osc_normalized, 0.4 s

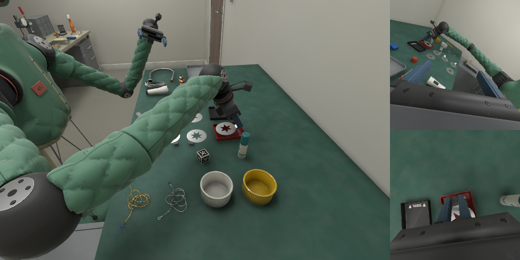R 882 -380 45, 49 -7 -87, -13 -99 0, 17. L 645 135 225, -2 -100 -9, -93 -1 37, 110. Camera 589 -881 471, 19 75 -63, 97 -26 -1

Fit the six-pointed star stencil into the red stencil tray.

[0.003, -0.001, -0.102, 0.019, 0.097, -0.005, 0.99, 0.002, -0.001, -0.001, 0.000, 0.000, 0.000, -1.00]
